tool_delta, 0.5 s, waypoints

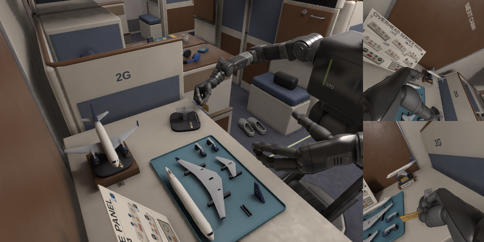R 78 591 914, -7 52 -85, -99 7 12, 0, tips 15 41 124, 25 51 125, 7 53 124, -10 43 56, -22 42 51. L 195 327 387, -47 16 86, 80 -34 50, 96, tips 15 12 123, 21 -106 124, 4 -106 125, -13 -107 122, -28 -104 102. Base. Camera 694, -2 60 80, 100 3 0

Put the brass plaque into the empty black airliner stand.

R443522462493505507501t505515494i496490495m499492495r500499500l500500500 L500500500500500500500t500500500 B500500500
